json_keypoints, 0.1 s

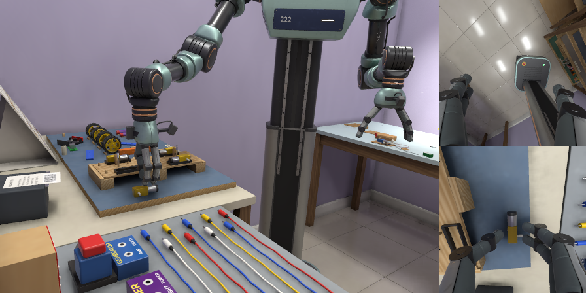R 570 -418 68, 0 0 -100, 79 62 0, 30, tips 0 -24 145, 12 23 147, -12 23 147. L 257 253 147, 0 0 -100, 0 -100 0, 126, tips 0 75 145, 12 -74 147, -12 -74 147. Base. Camera 1361 -149 379, -96 -10 -27, -12 99 4
{"right": {"points": [569.8, -418.2, 187.9, 549.9, -433.5, 67.9, 589.1, -402.7, 67.8], "thumb": [0.0, -23.9, 145.4], "index": [11.5, 23.1, 146.8], "middle": [-11.5, 23.0, 146.7]}, "left": {"points": [257.3, 253.1, 267.2, 257.2, 180.3, 147.1, 257.7, 326.4, 147.4], "thumb": [0.0, 75.1, 145.5], "index": [11.5, -74.1, 146.5], "middle": [-11.5, -74.0, 146.6]}, "base": [0.0, 0.0, 0.000]}

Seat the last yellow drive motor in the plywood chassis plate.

{"right": {"points": [568.6, -418.3, 188.1, 549.0, -434.0, 68.1, 588.4, -403.1, 68.1], "thumb": [0.0, -24.5, 145.6], "index": [11.5, 23.5, 146.7], "middle": [-11.5, 23.8, 146.6]}, "left": {"points": [256.8, 253.1, 267.4, 256.7, 180.3, 147.2, 257.2, 326.4, 147.5]}, "base": [-0.1, -0.2, 0.000]}
